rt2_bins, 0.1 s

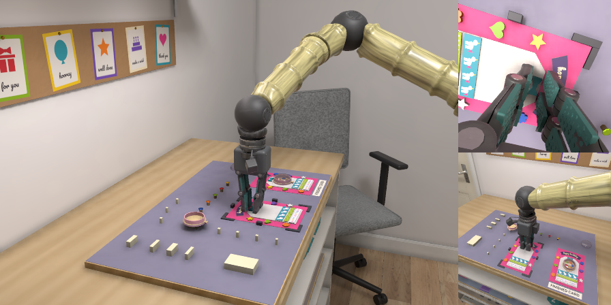R 685 36 38, 0 0 -100, 100 -2 0, 17. Camera 395 978 498, 33 -89 -31, -94 -35 -1

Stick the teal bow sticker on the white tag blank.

0 125 128 129 128 128 128 216
